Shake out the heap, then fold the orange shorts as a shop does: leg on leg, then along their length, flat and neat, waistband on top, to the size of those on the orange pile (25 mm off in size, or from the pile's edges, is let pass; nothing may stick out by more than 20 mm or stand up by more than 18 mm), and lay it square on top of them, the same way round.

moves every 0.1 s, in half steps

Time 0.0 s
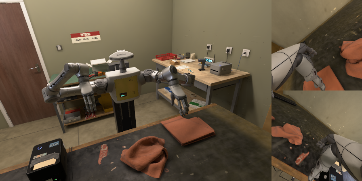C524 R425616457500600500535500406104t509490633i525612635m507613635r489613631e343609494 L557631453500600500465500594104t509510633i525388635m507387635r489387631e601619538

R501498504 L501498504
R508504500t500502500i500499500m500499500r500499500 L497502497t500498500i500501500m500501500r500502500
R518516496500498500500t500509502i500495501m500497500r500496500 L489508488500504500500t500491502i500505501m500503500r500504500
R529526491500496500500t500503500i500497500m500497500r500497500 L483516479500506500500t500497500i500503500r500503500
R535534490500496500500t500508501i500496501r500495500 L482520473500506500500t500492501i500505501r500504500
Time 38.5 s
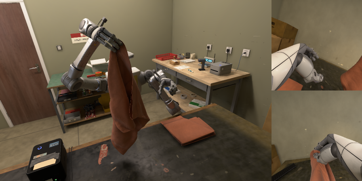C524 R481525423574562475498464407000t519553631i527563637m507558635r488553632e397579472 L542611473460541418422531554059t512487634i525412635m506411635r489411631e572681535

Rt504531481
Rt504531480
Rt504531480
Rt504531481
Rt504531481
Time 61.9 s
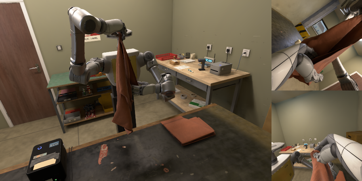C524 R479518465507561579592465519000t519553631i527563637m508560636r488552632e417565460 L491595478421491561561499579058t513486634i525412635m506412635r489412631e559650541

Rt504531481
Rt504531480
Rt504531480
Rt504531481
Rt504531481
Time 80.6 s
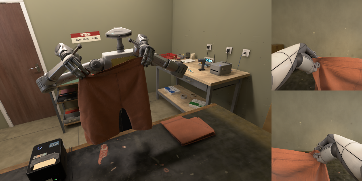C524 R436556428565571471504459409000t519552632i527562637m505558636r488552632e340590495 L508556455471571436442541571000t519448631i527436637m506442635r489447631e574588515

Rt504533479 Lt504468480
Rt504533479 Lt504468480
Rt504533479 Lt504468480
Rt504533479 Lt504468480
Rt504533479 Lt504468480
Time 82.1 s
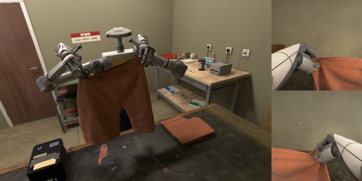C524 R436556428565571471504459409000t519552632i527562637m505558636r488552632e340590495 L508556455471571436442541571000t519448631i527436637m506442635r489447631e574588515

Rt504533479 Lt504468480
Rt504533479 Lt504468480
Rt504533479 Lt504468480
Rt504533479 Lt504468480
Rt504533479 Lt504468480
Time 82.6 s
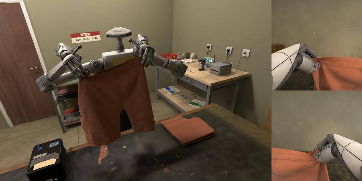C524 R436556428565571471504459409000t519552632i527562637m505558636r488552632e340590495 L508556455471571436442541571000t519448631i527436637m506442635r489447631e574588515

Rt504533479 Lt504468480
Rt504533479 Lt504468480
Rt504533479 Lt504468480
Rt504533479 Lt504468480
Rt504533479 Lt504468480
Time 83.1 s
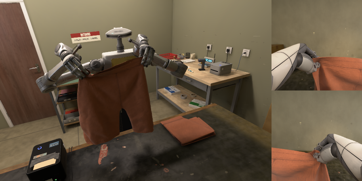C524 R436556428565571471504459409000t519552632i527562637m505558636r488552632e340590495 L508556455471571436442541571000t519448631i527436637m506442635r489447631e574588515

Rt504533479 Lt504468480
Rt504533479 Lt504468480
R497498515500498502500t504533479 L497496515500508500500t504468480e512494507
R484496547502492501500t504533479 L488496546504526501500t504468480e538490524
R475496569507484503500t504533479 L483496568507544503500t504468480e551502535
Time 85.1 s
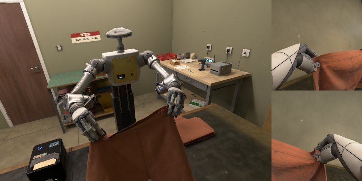C524 R460596363560566454512436424000t519552632i527562637m505558636r488552632e382617473 L532596390467566432477564573000t519448631i527436637m506442635r489447631e568617520

R440774668517488521500t504533479 L438776666524512490500t504468480e517680634
R438752677520488522500t504533479 L436754673526512490500t504468480e507648638
R439718672521488520500t504533479 L437720671529512491500t504468480e506614630
R443688663524488517500t504533479 L440690664530512495500t504468480e503586620
R445648652524490513500t504533479 L445650652526510498500t504468480e501566609
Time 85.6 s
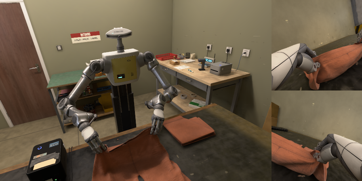C524 R443661410550582473530454416000t519552632i527562637m505558635r488552632e356643509 L515661436467582453489546588000t519448631i527436637m506442635r489447631e570654554

R449616643519492510500t504533479 L447618644520508499500t504468480e495556602
R453582632514492509500t504533479 L450584631516508500500t504468480
R454560622514492507500t504533479 L454562622516508498500t504468480
R460540610512494507500t504533479 L461540608514506499500t504468480
R465528598510496506500t504533479 L465530598512504499500t504468480
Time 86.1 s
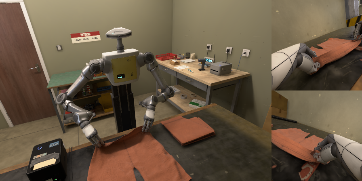C524 R431679441546587484536465414000t519552632i527562637m505558635r488552632e341642534 L503679467466587465494535594000t519448631i527436637m506442635r489447631e568665578

R472520582507496504500t504533479 L472520582508504500500t504468480e497512550
R478512565t504533479 L477514567t504468480e497510542
R487506540t504533479 L487508540t504468480e497506523
Rt504533479 Lt504468480
Rt504533479 Lt504468480
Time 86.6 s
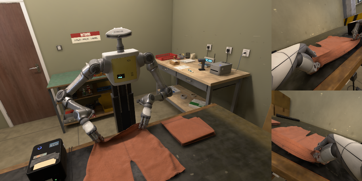C524 R427682452545588487538468413000t519552632i527562637m505558635r488552632e336640546 L499682479465588468495532594000t519448631i527436637m506442635r489447631e566668587

Rt504533479 Lt504468480
Rt504533479 Lt504468480
Rt504533479 Lt504468480
Rt504533479 Lt504468480
Rt504533479 L503498503t504468480
Rt504533479 Lt504468480
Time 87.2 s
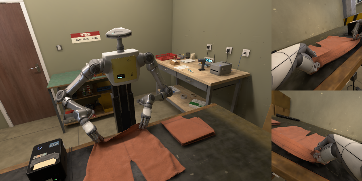C524 R427682452545588487538468413000t519552632i527562637m505558635r488552632e336640545 L499682478465588468495532595000t519448631i527436637m506442635r489447631e567668587

Rt504533479 Lt504468480
Rt504533479 Lt504468480
Rt504533479 Lt504468480
R503490497t504533479 L505488497t504468480
R510472483502500500500t504533479e499486469 L512470483502504500500t504468480
R520454471501500498500t504533479e498478449 L520454471504506499500t504468480
R524442462501500498500t504533479e500476438 L524444462504508499500t504468480
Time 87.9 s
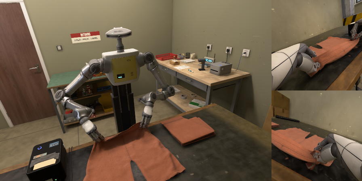C524 R430676448546588488538468413000t519552632i527562637m505558635r488552632e336637540 L502676474465589471498531595000t519448631i527436637m506442635r489447631e571665582

R525436457501500498500t504533479e502474436 L525438459504510499500t504468480
R527430457503500497500t504533479 L529430456504510499500t504468480
R528424454503500497500t504533479 L530424452504510499500t504468480
R530420452503500495500t504533479 L531420450504512499500t504468480
R531416450503500495500t504533479 L533414449504512499500t504468480
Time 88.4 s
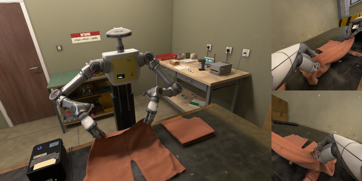C524 R436660436549587491537470412000t519552632i527562637m505558635r488552632e337630523 L508660463463590477506527596000t519448631i527436637m506442635r489447631e583650563

R531414450503498495500t504533479 L533412449506512499500t504468480
R531408450503498495500t504533479 L535408449506514499500t504468480
R532406452503500495500t504533479 L533404449506514499500t504468480
R530402454503500495500t504533479 L532400452504514499500t504468480e533394441
R529402458505500495500t504533479 L531400456504514499500t504468480
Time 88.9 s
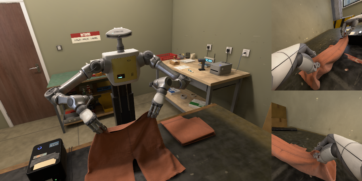C524 R445635422553585495536472411000t519552632i527562637m505558635r488552632e341617505 L516635448462592487519522596000t519448631i527436637m506442635r489447631e593626547

R528400461503500495500t504533479 L532400460504516499500t504468480
R527400465503500495500t504533479 L529400465504516499500t504468480
R525400467501500496500t504533479 L527400467504516499500t504468480
R524400472501500496500t504533479 L528400469504516499500t504468480
R524402472501500496500t504533479 L526400471502516500500t504468480
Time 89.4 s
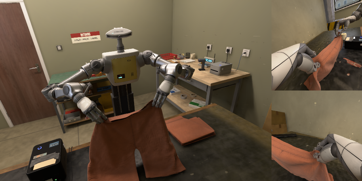C524 R451610413556583497535473411000t519552632i527562637m505558635r488552632e347605492 L523610439462592496533518593000t519448631i527436637m506442635r489447631e596602536

R524404472501502496500t504533479 L524402472502516500500t504468480
R523406474501502496500t504533479 L523406474502516500500t504468480
R521408477501502494500t504533479 L523408476501516498500t504468480
R520410481t504533479 L522412479501514498500t504468480
R519414483499500496500t504533479 L518414481501514498500t504468480
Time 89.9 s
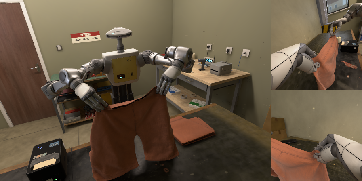C524 R457587405559580498533473410000t519552632i527562637m505558635r488552632e355595482 L529587432462593503546516587000t519448631i527436637m506442635r489447631e591584527

R515418486499500496500t504533479 L517418484502514500500t504468480
R514422489501502496500t504533479 L518422488502514500500t504468480
R514428491501502496500t504533479 L514428491501512498500t504468480
R513432493t504533479 L513432493500512498500t504468480
R511438495499500496500t504533479 L511438495500510500500t504468480
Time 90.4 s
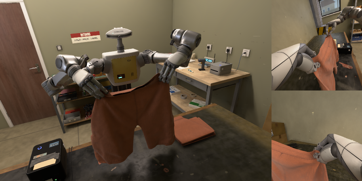C524 R461569402562578498532472409000t519552632i527562637m505558635r488552632e363587475 L532569428464593509556514582000t519448631i527436637m506442635r489447631e582569520

R508442498t504533479 L512442497502510500500t504468480
R508448500501500496500t504533479 L508448500501510498500t504468480
R506452501t504533479 L506452501500508498500t504468480
R504464501t504533479 L505464503500506498500t504468480
R503478503t504533479 Lt504468480
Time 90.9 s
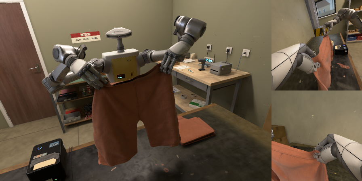C524 R462558401564577499531472409000t519552632i527562637m505558635r488552632e367581472 L534558427465593512562513578000t519448631i527436637m506442635r489447631e573557516

Rt504533479 Lt504468480
Rt504533479 L503498505t504468480
Rt504533479 Lt504468480
Rt504533479 Lt504468480
Rt504533479 Lt504468480
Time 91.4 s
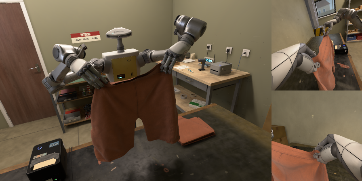C524 R462558401564577498531472409000t519552632i527562637m505558635r488552632e368580472 L534558427466593512562513578000t519448631i527436637m506442635r489447631e573557516

Rt504533479 Lt504468480
Rt504533479 Lt504468480
Rt504533479 Lt504468480
Rt504533479 Lt504468480
Rt504533479 Lt504468480
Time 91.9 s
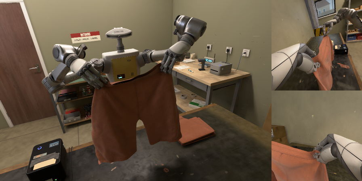C524 R462558401564577498531472409000t519552632i527562637m505558635r488552632e367580472 L534558427466593512562513578000t519448631i527436637m506442635r489447631e573557516

Rt504533479 Lt504468480
Rt504533479 Lt504468480
Rt504533479 Lt504468480
Rt504533479 Lt504468480
Rt504533479 Lt504468480
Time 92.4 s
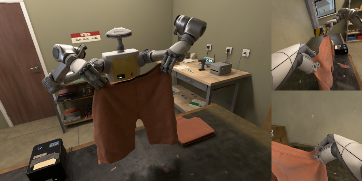C524 R462558401564577498531472409000t519552632i527562637m505558635r488552632e367580472 L534558427466593512562513578000t519448631i527436637m506442635r489447631e573557516

Rt504533479 Lt504468480
Rt504533479 Lt504468480
Rt504533479 Lt504468480
Rt504533479 Lt504468480
Rt504533479 Lt504468480
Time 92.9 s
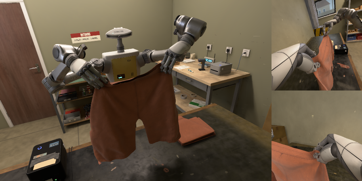C524 R462558401564577498531472409000t519552632i527562637m505558635r488552632e367580472 L534558427466593512562513578000t519448631i527436637m506442635r489447631e573557516

Rt504533479 Lt504468480
Rt504533479 Lt504468480
Rt504533479 Lt504468480
Rt504533479 Lt504468480
Rt504533479 Lt504468480
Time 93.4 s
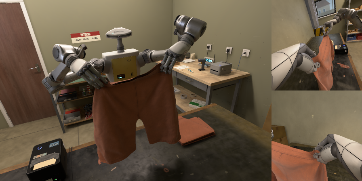C524 R462558401564577498531472409000t519552632i527562637m505558635r488552632e367580472 L534558427466593512562513578000t519448631i527436637m506442635r489447631e573557516

Rt504533479 Lt504468480
Rt504533479 Lt504468480
Rt504533479 Lt504468480
Rt504533479 Lt504468480
Rt504533479 Lt504468480
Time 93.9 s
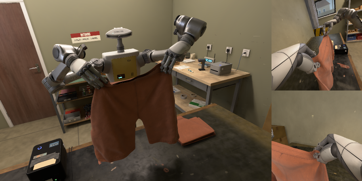C524 R462558401564577498531472409000t519552632i527562637m505558635r488552632e367580472 L534558427466593512562513578000t519448631i527436637m506442635r489447631e573557516

Rt504533479 Lt504468480
Rt504533479 Lt504468480
Rt504533479 Lt504468480
Rt504533479 Lt504468480
Rt504533479 Lt504468480
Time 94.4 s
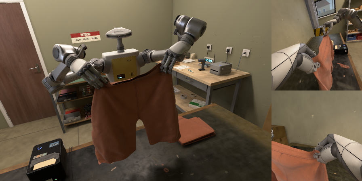C524 R462558401564577498531472409000t519552632i527562637m505558635r488552632e367580472 L534558427466593512562513578000t519448631i527436637m506442635r489447631e573557516

Rt504533479 Lt504468480
Rt504533479 Lt504468480
Rt504533479 Lt504468480
Rt504533479 Lt504468480
Rt504533479 Lt504468480
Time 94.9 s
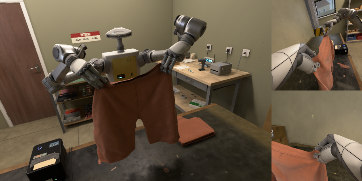C524 R462558401564577498531472409000t519552632i527562637m505558635r488552632e367580472 L534558427466593512562513578000t519448631i527436637m506442635r489447631e573557516

Rt504533479 Lt504468480
Rt504533479 Lt504468480
Rt504533479 Lt504468480
Rt504533479 Lt504468480
Rt504533479 Lt504468480
Rt504533479 Lt504468480
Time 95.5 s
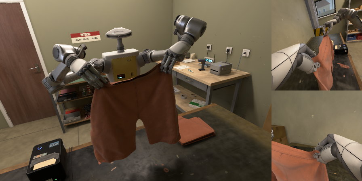C524 R462558401564577498531472409000t519552632i527562637m505558635r488552632e367580472 L534558427466593512562513578000t519448631i527436637m506442635r489447631e573557516

Rt504533479 Lt504468480
Rt504533479 Lt504468480
Rt504533479 Lt504468480
Rt504533479 Lt504468480
Rt504533479 Lt504468480
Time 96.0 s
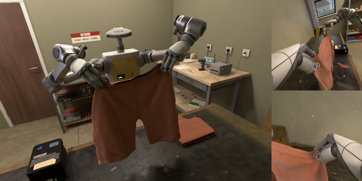C524 R462558401564577498531472409000t519552632i527562637m505558635r488552632e367580472 L534558427466593512562513578000t519448631i527436637m506442635r489447631e573557516

Rt504533479 Lt504468480
Rt504533479 Lt504468480
Rt504533479 Lt504468480
Rt504533479 Lt504468480
Rt504533479 Lt504468480
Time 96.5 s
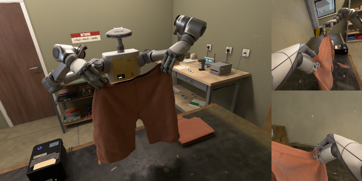C524 R462558401564577498531472409000t519552632i527562637m505558635r488552632e367580472 L534558427466593512562513578000t519448631i527436637m506442635r489447631e573557516

Rt504533479 Lt504468480
Rt504533479 Lt504468480
Rt504533479 Lt504468480
Rt504533479 Lt504468480
Rt504533479 Lt504468480
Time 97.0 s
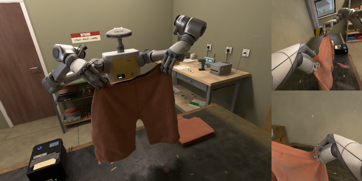C524 R462558401564577498531472409000t519552632i527562637m505558635r488552632e367580472 L534558427466593512562513578000t519448631i527436637m506442635r489447631e573557516

Rt504533479 Lt504468480
Rt504533479 Lt504468480
Rt504533479 Lt504468480
Rt504533479 Lt504468480
Rt504533479 Lt504468480
Rt504533479 Lt504468480
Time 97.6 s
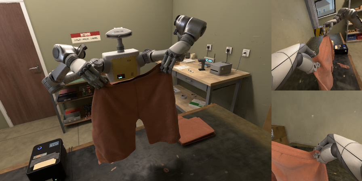C524 R462558401564577498531472409000t519552632i527562637m505558635r488552632e367580472 L534558427466593512562513578000t519448631i527436637m506442635r489447631e573557516

Rt504533479 Lt504468480
Rt504533479 Lt504468480
Rt504533479 Lt504468480
Rt504533479 Lt504468480
Rt504533479 Lt504468480
R509498502498502499500t504533479 L511498502497498503500t504468480
R523498495494504499500t504533479 L526498496493494506500t504468480
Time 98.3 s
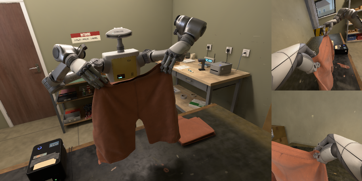C524 R462558401564577498531471409000t519552632i527562637m505558635r488552632e368581472 L534558427465593511561514578000t519448631i527436637m506442635r489447631e573557516

R538498487491506498500t504533479 L539500491489490507500t504468480
R546498485489506498500t504533479 L546502487488486509500t504468480
R548502485487506497500t504533479 L550504486486486509500t504468480
R545504483487508497500t504533479 L550502486486486509500t504468480
R545506481487508497500t504533479 L548506485484484510500t504468480
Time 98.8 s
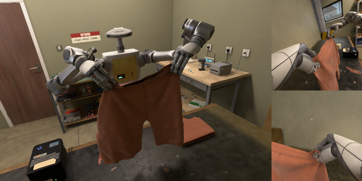C524 R472559396565575489526464411000t519552632i527562637m505558635r488552632e376584468 L544559422459591499552525582000t519448631i527436637m506442635r489447631e580562520

R548508478485508497500t504533479 L549508482482482510500t504468480e528528516
R552510478485510495500t504533479 L553512481482480510500t504468480
R553512480485510495500t504533479 L553512480480480513500t504468480
R550516478483510496500t504533479 L553516480478480513500t504468480
R549518474481510496500t504534479 L550518478478480513500t504468480
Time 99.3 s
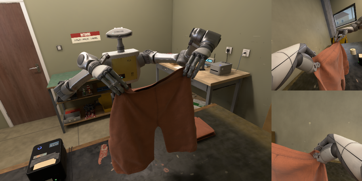C524 R486562388566570473517451415000t519552632i527562637m505558635r488552632e387591464 L558562414451584475533544583000t519448631i527436637m506442635r489447631e588572525

R547520475480512494500t504534479 L548522477479478515500t504468480
R543522474480512494500t504534479e556544495 L544524475477476516500t504468480
R539526473482512494500t504534479e555544498 L539528474478478513500t504469480
R536528469485510495500t504534479 L535528473480480511500t504469480
R533536466489506496500t504534479 L534536470484484510500t504469480
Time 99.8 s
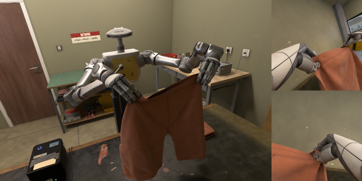C524 R497569379565562456507438422000t519552632i527562637m505558635r488552632e400602463 L569569406449571452512561578000t519447631i527436637m506442635r489447631e592586529

R533548464493504497500t504534479 L533546466487488507500t504469481
R532558462495504497500t504534479 L530558462491490504500t504469481
R530566462495504497500t504534479 L528568463491488504500t504469481
R525566465495502497500t504534479 L526568469490488502500t504469480
R518566473495502497500t504534479 L519566477490490502500t504469480
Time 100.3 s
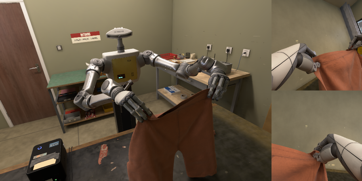C524 R506584369565559452504434425000t519552632i527562637m505558635r488552632e412611465 L578584395452564440501568573000t519447631i527436637m506442635r489447631e588595526

R509558484495502497500t504534479 L509556486490492502500t504469481
R496548493t504534479 L497546495494494501500t504469481e485526495
R478540495498502499500t504534479 L477540499498496500500t504469481e489522496
R459532493t504534479 L458532497502498500500t504469481
R442530491t504534479e466512506 L443530493t504469481
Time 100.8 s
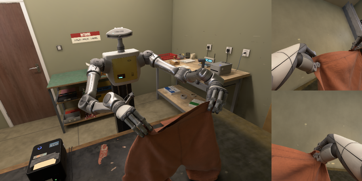C524 R504597365565557450502432426000t519552632i527562637m505558635r488552632e414620469 L576597392454561436497571570000t519447631i527436637m506442635r489447631e585603526

R432526489t504534479e456506504 L432524489502500500500t504469481
R429524488t504534479e454504505 L430522490502500500500t504469481
R436520490t504534479e458500504 L435518493502500500500t504469481
R443516495t504534479 L441516495502500500500t504469481
R446512496502498501500t504534479 L444514499502500500500t504469481
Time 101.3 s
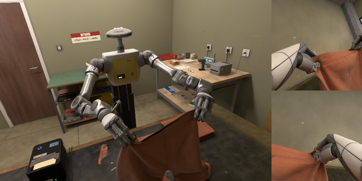C524 R489603362565557450502432426000t519552632i527562637m505558635r488552632e401622470 L561603388454563437498569572000t519447631i527436637m506442635r489447631e580608524

R446512498t504534479 L447512502504500499500t504469481
R445510501502498501500t504534479 L443512503t504469481
R447512502502498501500t504534479 L446510504502500500500t504469480
R449508504502500501500t504534479 L448510506t504469480
R451508503502500501500t504534479 L452508507502500500500t504469481
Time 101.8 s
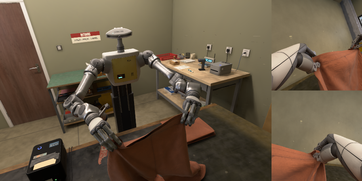C524 R475607361565559452504434425000t519552632i527562637m505558635r488552632e389620472 L547607387454565439498568574000t519447631i527436637m506442635r489447631e574613522

R452506505502498501500t504534479 L452506507t504469481
R454504507t504534479 L454504507502500500500t504469481
R456502506502498501500t504534479 L456504506t504469481
R461502507t504534479 L459504508502498500500t504469481
R463502507t504534479 L461502509t504469481
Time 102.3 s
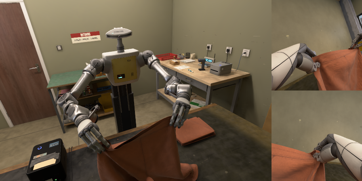C524 R462609362565560454505436424000t519552632i527562637m505558635r488552632e378616475 L534609388455567440498566575000t519447631i527436637m506442635r489447631e568619521

R465502508500500502500t504534479 L465500508t504469481
R467498508t504534479 L467500508500500500500t504469481
R477498507t504534479 L475500508t504469481
R489496505t504534479 Lt504469481
R499496504t504534479 L499496506500500500500t504469480
